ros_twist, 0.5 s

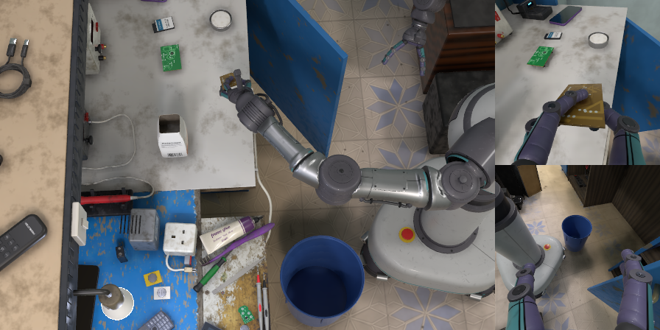R 310 -73 721, -26 74 -62, 88 45 17, 83, tips 0 -50 96, 8 49 97, -8 49 97. L 555 288 837, 76 -32 -56, -47 -87 -14, 6, tips 0 15 95, 8 5 96, -8 -10 95. Camera -49 838 2367, 27 -26 -93, -74 -67 -2

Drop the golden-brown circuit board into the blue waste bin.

right_twist: {linear: {x: 0.000, y: 0.000, z: 0.000}, angular: {x: 0.00, y: 0.00, z: 0.00}}
right_gripper: {position: 0.083}
right_thumb: {thumb_x: 0.000, thumb_y: 0.000, thumb_z: 0.000}
right_index: {index_x: 0.000, index_y: 0.000, index_z: 0.000}
right_middle: {middle_x: 0.000, middle_y: 0.000, middle_z: 0.000}
left_twist: {linear: {x: -0.191, y: -0.085, z: -0.020}, angular: {x: 0.38, y: 0.45, z: 0.10}}
left_gripper: {position: 0.000}
left_thumb: {thumb_x: 0.000, thumb_y: -0.007, thumb_z: -0.003}
left_index: {index_x: 0.000, index_y: 0.004, index_z: -0.003}
left_middle: {middle_x: 0.000, middle_y: 0.005, middle_z: -0.001}
